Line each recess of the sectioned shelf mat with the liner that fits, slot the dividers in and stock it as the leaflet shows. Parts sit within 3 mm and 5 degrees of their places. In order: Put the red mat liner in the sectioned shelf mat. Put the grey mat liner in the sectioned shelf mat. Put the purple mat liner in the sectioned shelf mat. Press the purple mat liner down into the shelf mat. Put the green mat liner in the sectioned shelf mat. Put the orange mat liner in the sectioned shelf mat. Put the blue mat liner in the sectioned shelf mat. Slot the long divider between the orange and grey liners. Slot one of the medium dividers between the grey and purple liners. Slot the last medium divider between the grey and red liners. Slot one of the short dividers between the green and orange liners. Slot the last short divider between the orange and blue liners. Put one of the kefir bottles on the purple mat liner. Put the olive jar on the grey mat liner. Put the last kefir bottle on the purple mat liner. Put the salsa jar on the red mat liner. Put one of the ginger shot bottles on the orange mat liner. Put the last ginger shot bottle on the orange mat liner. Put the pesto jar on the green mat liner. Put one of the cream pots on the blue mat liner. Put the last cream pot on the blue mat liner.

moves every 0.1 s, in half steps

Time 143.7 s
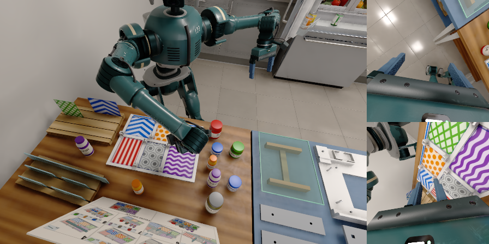C552 R490647351466571562532570436030e452585357 L597635431515596475414500449110e619603511

R416490477480520497500
R402498474478520497500e383490513
R398502472478520497500
R398506470478520497500e385514525
R398506470478522497500e390522531
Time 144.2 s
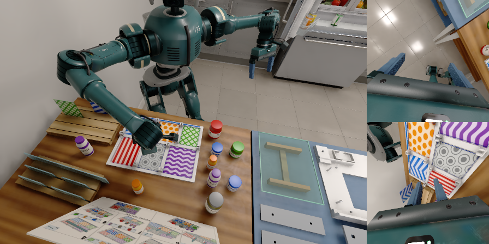C552 R465647344479584551520554419030e422583361 L597635431515596475414500449110e619603511

R398506470476520497500
R398506470476520497500
R398506470478520499500e413538545
R398506470478520499500
R398506468478520499500
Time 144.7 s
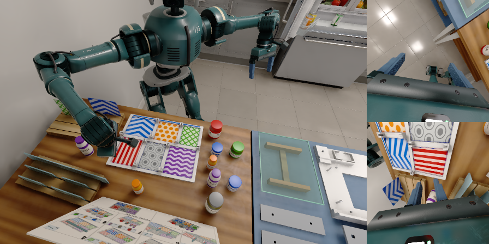C552 R438648336490593535504535407030e397591373 L597635431515596475414500449110e619603511

R398504468478520497500
R398506468478520497500
R396506468478520497500
R396504470478520499500
R398504470478520499500
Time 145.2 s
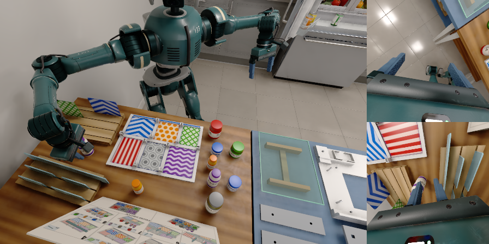C552 R413649329497598519488518402030e383603386 L597635431515596475414500449110e619603511

R402506470478520499500
R408510470480518499500
R426512476482514499500
R447518483486512499500
R471526490490508501500
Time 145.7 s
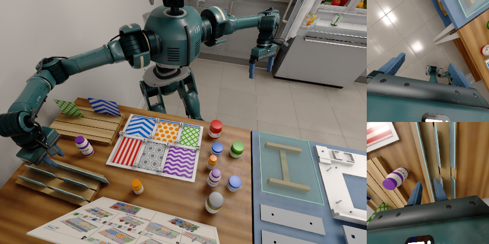C552 R391653322501600501473501404030e378610394 L597635431515596475414500449110e619603511

R490530495
R500520498
R502506500500500500500
hold
R500500500
R500504500
